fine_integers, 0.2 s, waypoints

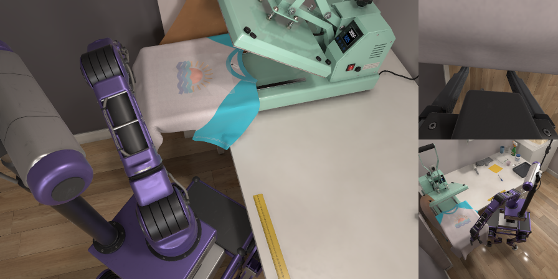R 362 481 63, 0 -1 -100, -70 -71 1, 70. Camera -109 -265 1033, 42 33 -85, 55 -83 -6
36185,48116,6332,28995,-11858,106,7004

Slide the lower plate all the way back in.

38868,45438,6413,28981,-11862,112,7004
